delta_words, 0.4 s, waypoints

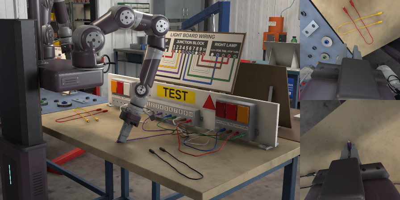R -116 514 1582, -39 91 -15, -36 0 93, 11. L -425 271 2096, 14 99 -1, -3 -1 -100, 21. Base. Camera 530, 0 21 98, 100 0 0

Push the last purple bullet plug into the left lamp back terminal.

R up 26 away 11 cw 1 close 11 L right 1 tipaway 0
